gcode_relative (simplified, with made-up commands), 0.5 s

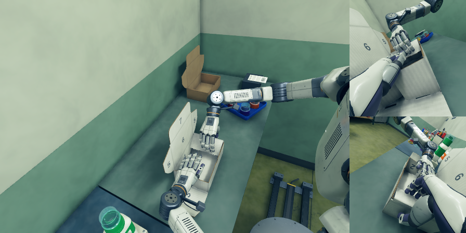R 487 -100 840, -18 17 -97, -3 98 18, 51, tips 15 15 124, 21 78 125, 4 83 125, -13 80 121, -28 82 110. L 501 74 793, -7 -54 -84, -20 83 -52, 28, tips 50 -106 74, 27 -143 97, 4 -154 102, -18 -145 97, -40 -122 87. Base. Camera 283 508 1564, 43 -64 -64, -87 -49 -9

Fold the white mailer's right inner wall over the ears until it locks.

T1 G91 G1 X1.1 Y-6.1 Z-13.9 A-2.2 B7.1 C0.3 S43.8
T1 M100 (thumb) 0.1 5.6 0.1
T1 M100 (index) 0.0 0.3 0.1
T1 M100 (ring) 0.5 1.5 0.0
T1 M100 (little) 0.0 -6.2 0.1
T2 G91 G1 X0.0 Y0.0 Z0.0 A0.0 B0.0 C0.0 S27.0
T2 M100 (thumb) -1.2 -0.8 -0.1
T2 M100 (index) -0.2 1.1 0.4
T2 M100 (little) -1.0 -2.2 -4.0
